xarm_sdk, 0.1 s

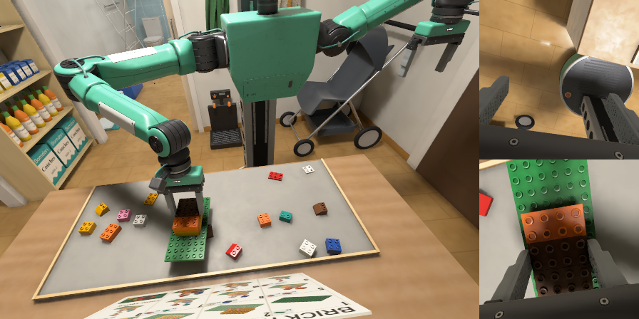R 571 -357 95, 23 -2 -97, -14 -99 -1, 62. L 398 369 320, 0 0 -100, 0 -100 0, 110. Base. Camera 954 -251 567, -76 9 -65, 17 98 -7
right.set_servo_cartesian([570.8, -357.2, 95.2, -179.4, -13.1, -8.2])
right.set_gripper_position(482)
left.set_servo_cartesian([397.7, 369.3, 320.5, 179.9, 0.1, 0.0])
left.set_gripper_position(850)
base.move(0.0, 0.0, 0.0)

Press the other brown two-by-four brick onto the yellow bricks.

right.set_servo_cartesian([561.8, -390.1, 87.3, -179.4, -13.0, -15.2])
right.set_gripper_position(384)
left.set_servo_cartesian([397.6, 368.9, 320.0, 180.0, 0.1, 0.0])
